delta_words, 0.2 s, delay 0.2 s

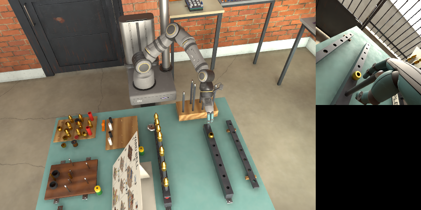R 212 946 779, 4 100 -8, -5 -7 -100, 29, tips 13 18 105, 20 60 105, 5 60 105. Base. Camera 1070, -4 73 68, 100 5 0

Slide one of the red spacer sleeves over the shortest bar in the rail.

R close 13t500509498i500494499m500494499 B500500500
